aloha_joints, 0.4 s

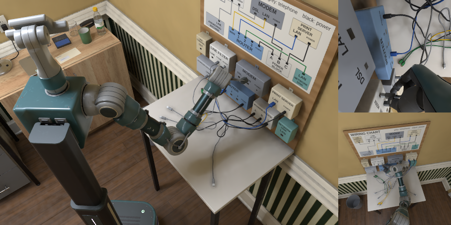R joints 4 32 50 100 52 -88 154, 472 -562 256, 99 -4 -10, -9 12 -99, 0, tips 14 37 124, 16 58 126, 7 45 64, -10 43 56, -22 42 51. Torso joints 864. Base. Camera -626 -485 1248, 64 11 -76, 8 -99 -8
[0.070, 0.560, 0.865, 1.740, 0.916, -1.539, 2.681, 0.00, 0.014, 0.037, 0.124, 0.016, 0.058, 0.126, 0.007, 0.045, 0.064, -0.010, 0.043, 0.056, -0.022, 0.042, 0.051, 0.864, 0.000, 0.000, 0.000]

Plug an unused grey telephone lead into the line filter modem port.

[0.083, 0.571, 0.857, 1.714, 0.915, -1.533, 2.676, 0.00, 0.016, 0.045, 0.122, 0.017, 0.049, 0.123, 0.007, 0.045, 0.064, -0.010, 0.043, 0.056, -0.022, 0.042, 0.052, 0.864, 0.000, 0.000, 0.001]
